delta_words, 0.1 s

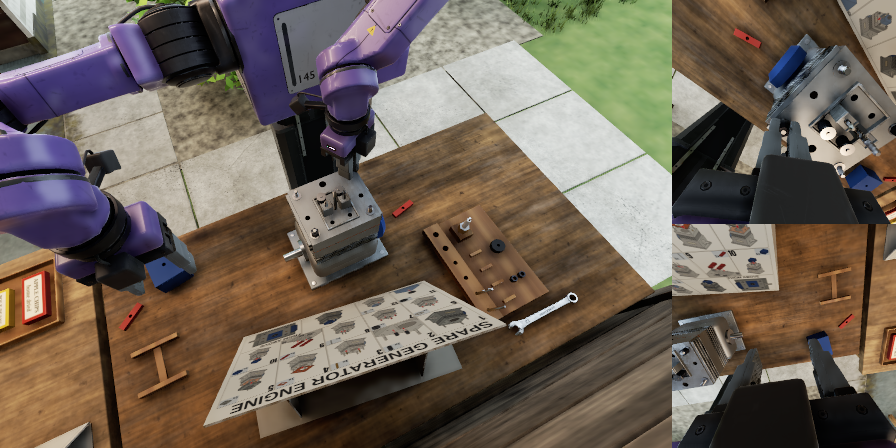R -252 414 144, 0 100 0, -91 0 -42, 60. L 4 516 387, 0 100 0, -57 0 -82, 12. Base. Camera 1539, -3 89 46, 100 4 0

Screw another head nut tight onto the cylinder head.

R right 0 L right 0 cw 34 close 12
